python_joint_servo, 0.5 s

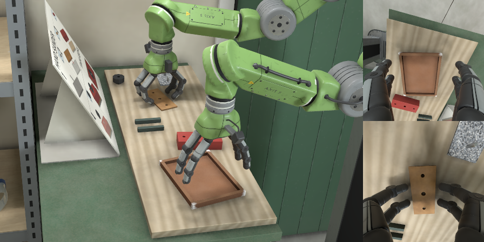R joints 8 -4 40 62 138 121 -66, 500 -259 26, -1 0 -100, -96 -28 1, 56, tips 18 -36 136, 18 36 136, -18 36 136, -18 -36 136. L joints 0 -10 46 76 122 145 -46, 479 196 104, 0 0 -100, 98 20 0, 126, tips 18 74 147, 18 -74 147, -18 -74 147, -18 74 147. Torso joints 822. Base. Camera 849 1221 870, -23 -82 -52, -97 24 6
right.servo_j([0.145, -0.067, 0.692, 1.075, 2.417, 2.110, -1.153])
right.gripper.move(0.056)
right.move_thumb(0.018, -0.036, 0.136)
right.move_index(0.018, 0.036, 0.136)
right.move_middle(-0.018, 0.036, 0.136)
right.move_ring(-0.018, -0.036, 0.136)
left.servo_j([-0.002, -0.173, 0.802, 1.318, 2.127, 2.539, -0.807])
left.gripper.move(0.126)
left.move_thumb(0.018, 0.074, 0.147)
left.move_index(0.018, -0.074, 0.147)
left.move_middle(-0.018, -0.074, 0.147)
left.move_ring(-0.018, 0.074, 0.147)
torso.move(0.822)
base.move(0.000, 0.000, 0.000)

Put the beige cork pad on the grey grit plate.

right.servo_j([0.149, -0.065, 0.676, 1.078, 2.438, 2.080, -1.140])
right.move_thumb(0.018, -0.037, 0.137)
left.servo_j([-0.002, -0.172, 0.802, 1.317, 2.127, 2.539, -0.807])
